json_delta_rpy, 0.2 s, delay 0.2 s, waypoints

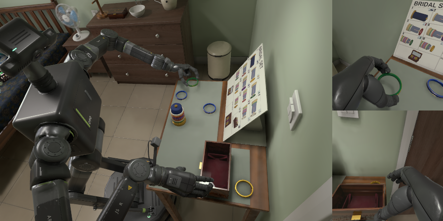R 433 -269 202, 45 35 -82, 77 -62 15, 94, tips 15 -8 124, 21 101 126, 4 102 126, -12 102 122, -28 101 104. L 513 347 70, 37 -57 -73, -88 -47 -8, 62, tips 16 -8 124, 23 -82 125, 6 -88 125, -10 -41 59, -21 -41 53. Camera 430 -557 915, -8 64 -76, 98 -9 -18

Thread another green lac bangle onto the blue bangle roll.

{"right": {"position": {"x": -0.6, "y": -0.4, "z": 0.2}, "rotation": {"roll": 0.1, "pitch": 0.5, "yaw": 0.4}, "thumb": {"thumb_x": 0.1, "thumb_y": 0.0, "thumb_z": 0.0}, "index": {"index_x": 0.0, "index_y": -0.1, "index_z": 0.0}, "middle": {"middle_x": 0.0, "middle_y": 0.2, "middle_z": 0.0}, "ring": {"ring_x": 0.0, "ring_y": 0.2, "ring_z": 0.0}, "little": {"little_x": -0.5, "little_y": -0.7, "little_z": 0.6}}, "left": {"position": {"x": -7.4, "y": -85.7, "z": 61.6}, "rotation": {"roll": 0.1, "pitch": 0.5, "yaw": -4.4}, "grip": 0.50, "thumb": {"thumb_x": -0.2, "thumb_y": -3.8, "thumb_z": 0.0}, "index": {"index_x": 0.0, "index_y": -0.4, "index_z": 0.0}, "middle": {"middle_x": 0.0, "middle_y": 4.5, "middle_z": 0.1}, "ring": {"ring_x": 0.0, "ring_y": 0.0, "ring_z": 3.0}, "little": {"little_x": 0.0, "little_y": 1.0, "little_z": 3.0}}}
